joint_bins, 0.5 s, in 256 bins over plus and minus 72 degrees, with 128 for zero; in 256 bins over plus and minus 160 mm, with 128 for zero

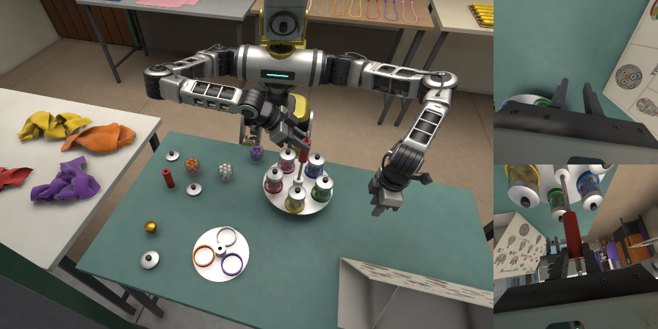R joints 105 25 -92 107 -62 41 -19, 369 113 251, -6 77 -64, -100 -7 0, 27. L joints 112 56 -116 89 -78 83 -63, 480 340 132, 0 0 -100, 100 -3 0, 29. Torso joints 338. Base. Camera 967 53 832, -64 -13 -76, -18 98 -2

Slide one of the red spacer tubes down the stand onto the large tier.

117 127 113 131 115 112 125 48 128 128 128 128 128 128 128 68 128 128 128 128
